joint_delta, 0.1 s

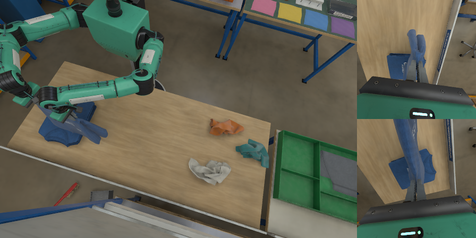R joints 105 20 -85 70 100 -104 -37, 681 -95 1237, 0 0 -100, 100 -1 0, 4. L joints 113 20 -98 71 110 -96 141, 678 93 1241, 1 -1 -100, 100 1 1, 5. Torso joints 696. Base. Camera 818 651 2123, -37 -8 -93, -39 92 8

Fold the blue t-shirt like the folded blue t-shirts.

R500500500500500500499496 L500501500501500500502495 B514453517
